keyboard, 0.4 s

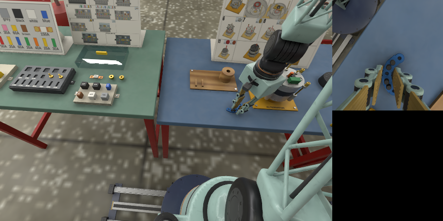R 358 619 401, 0 100 0, -41 0 91, 24. Base. Camera 1443, 0 85 53, 100 0 0

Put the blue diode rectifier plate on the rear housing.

> d1 r20 w1 q1 x10
